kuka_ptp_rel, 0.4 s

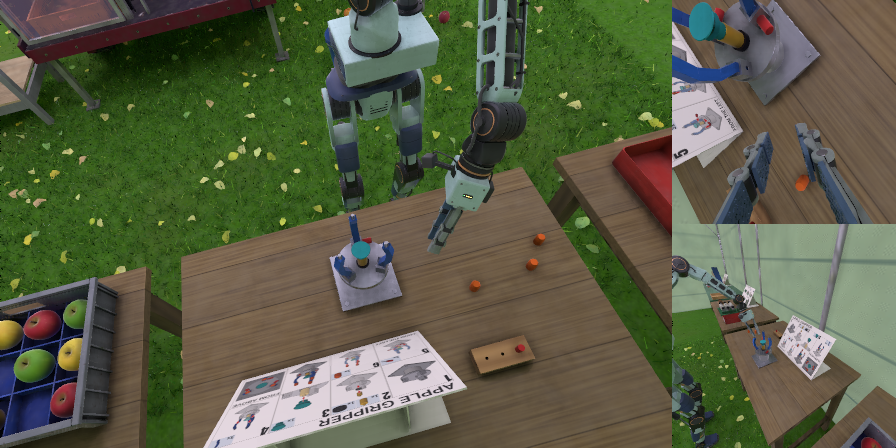R joints -30 47 -33 93 0 33 124, 629 -40 991, 24 -37 -90, -85 36 -38, 33. Torso joints 452. Base. Camera 958 -258 1725, -51 2 -86, 23 96 -12

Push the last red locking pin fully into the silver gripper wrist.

PTP_REL {A1 3.73, A2 -1.17, A3 4.57, A4 -0.93, A5 8.58, A6 -5.91, A7 4.03}
GRIP(35.7)
